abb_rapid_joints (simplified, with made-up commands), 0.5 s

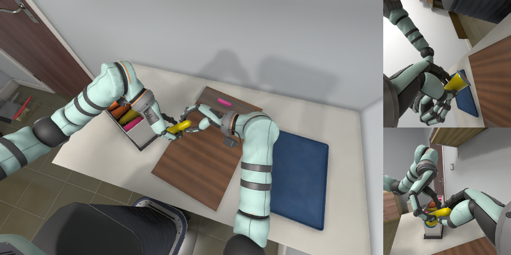R joints 44 31 -14 78 136 -96 17, 490 -100 300, -50 65 -57, 63 73 28, 17, tips 13 24 104, 18 54 105, 3 54 105. L joints 57 13 -28 87 109 -102 -59, 471 -76 289, 42 -42 -80, 75 67 4, 22, tips 13 -21 104, 18 -56 105, 3 -56 104. Torso joints 323. Base. Camera 304 -234 760, 36 22 -91, 43 -90 -5
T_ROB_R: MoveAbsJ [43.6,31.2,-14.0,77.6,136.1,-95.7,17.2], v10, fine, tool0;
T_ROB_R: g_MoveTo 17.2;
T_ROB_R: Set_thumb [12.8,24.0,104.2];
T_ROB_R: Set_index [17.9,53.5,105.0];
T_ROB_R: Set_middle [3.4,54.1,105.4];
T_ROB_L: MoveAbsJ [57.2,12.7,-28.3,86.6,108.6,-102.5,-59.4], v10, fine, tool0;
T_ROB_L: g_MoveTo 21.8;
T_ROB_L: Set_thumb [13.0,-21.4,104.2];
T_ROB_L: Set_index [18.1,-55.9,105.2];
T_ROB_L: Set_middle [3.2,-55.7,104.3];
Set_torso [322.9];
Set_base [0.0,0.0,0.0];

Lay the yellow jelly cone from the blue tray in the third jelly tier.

T_ROB_R: MoveAbsJ [43.8,31.2,-14.0,77.6,136.1,-95.7,17.4], v10, fine, tool0;
T_ROB_R: g_MoveTo 21.8;
T_ROB_R: Set_thumb [13.1,21.1,104.5];
T_ROB_R: Set_index [18.1,56.3,105.4];
T_ROB_R: Set_middle [3.3,57.0,105.5];
T_ROB_L: MoveAbsJ [57.3,12.8,-28.3,86.7,108.7,-102.6,-59.3], v10, fine, tool0;
T_ROB_L: g_MoveTo 7.2;
T_ROB_L: Set_thumb [14.0,-33.0,101.3];
T_ROB_L: Set_index [17.7,-47.0,102.7];
T_ROB_L: Set_middle [3.2,-53.7,103.8];
Set_base [0.0,-0.1,0.0];
